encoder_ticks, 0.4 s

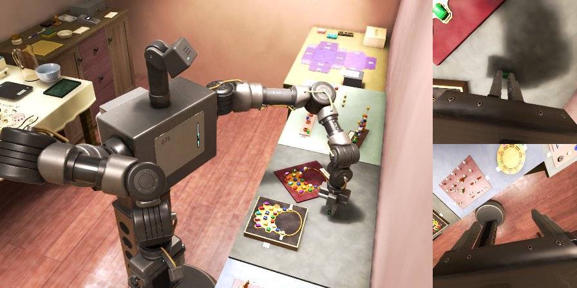R joints -25 140 34 112 -69 39 146, 446 -382 404, 0 0 -100, 0 -100 0, 110. L joints 86 53 -118 89 -58 -2 48, 491 452 16, 0 0 -100, 98 22 0, 12. Torso joints 833. Camera 898 -715 1206, -52 61 -60, 75 66 0
1761,3639,2439,3328,1269,2492,3712,110,3025,2655,701,3059,1385,2028,2596,12,833

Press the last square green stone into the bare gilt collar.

1762,3638,2439,3329,1268,2492,3712,110,3059,2681,715,3135,1342,2011,2645,0,833
